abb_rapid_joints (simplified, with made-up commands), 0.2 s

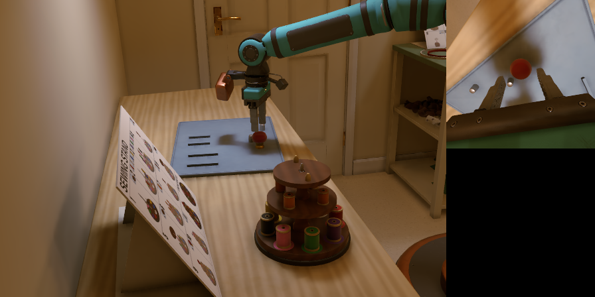R joints 53 9 97 0 74 -1, 469 -543 85, 0 0 -100, 79 61 0, 59. Camera 1229 633 601, -44 -81 -39, -87 50 -6
MoveAbsJ [53.1,9.0,97.1,0.1,73.8,-0.9], v10, fine, tool0;
g_MoveTo 58.9;

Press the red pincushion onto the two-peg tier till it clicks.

MoveAbsJ [53.1,9.0,97.7,0.1,73.3,-0.9], v20, fine, tool0;
